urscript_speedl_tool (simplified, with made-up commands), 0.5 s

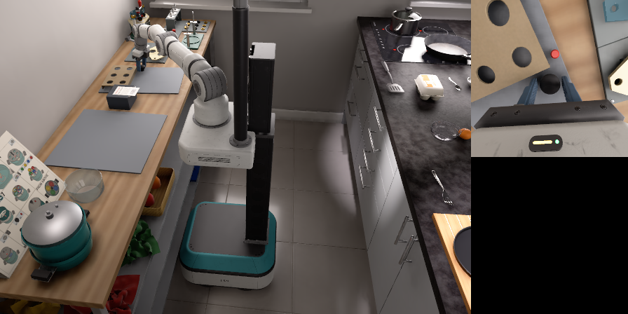R -547 1075 2025, -15 99 6, 37 0 93, 47. Base. Camera 1106, -1 66 75, 100 1 0

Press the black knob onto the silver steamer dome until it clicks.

speedl(in_tool([0.001, -0.001, 0.001, 0.01, 0.01, 0.00]), a=5)
rq_move(238)
set_base([0.000, 0.000, 0.000])
